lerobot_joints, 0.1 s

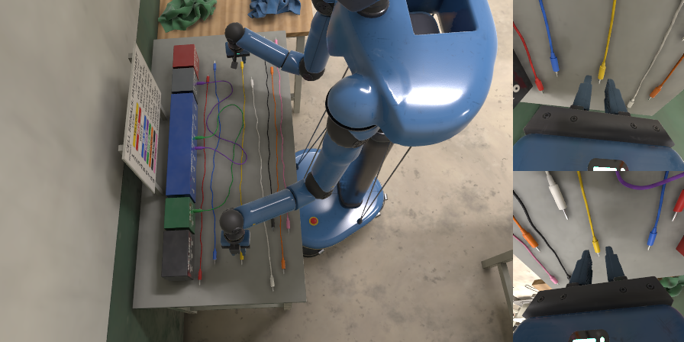R joints 26 -1 108 -11 -102 60, 394 -414 912, 1 -20 -98, 100 3 0, 27. L joints 24 2 104 -11 -101 61, 417 410 912, 1 21 -98, -100 5 0, 27. Torso joints 771. Base. Camera 276 700 2343, 4 -38 -92, -100 4 -6
{"right_j1.pos": 26.1, "right_j2.pos": -0.5, "right_j3.pos": 107.8, "right_j4.pos": -10.5, "right_j5.pos": -101.5, "right_j6.pos": 59.6, "right_grip.pos": 29, "left_j1.pos": 23.8, "left_j2.pos": 2.4, "left_j3.pos": 104.5, "left_j4.pos": -11.0, "left_j5.pos": -101.4, "left_j6.pos": 60.8, "left_grip.pos": 28, "t1.pos": 771.1, "forward.pos": 0.0, "left.pos": 0.0, "turn_left.pos": 0.0}

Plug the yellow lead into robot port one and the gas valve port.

{"right_j1.pos": 27.3, "right_j2.pos": -0.4, "right_j3.pos": 107.0, "right_j4.pos": -10.8, "right_j5.pos": -100.8, "right_j6.pos": 59.7, "right_grip.pos": 29, "left_j1.pos": 24.6, "left_j2.pos": 2.2, "left_j3.pos": 103.8, "left_j4.pos": -11.1, "left_j5.pos": -100.7, "left_j6.pos": 61.8, "left_grip.pos": 28, "t1.pos": 771.1, "forward.pos": 0.1, "left.pos": 0.0, "turn_left.pos": 0.0}
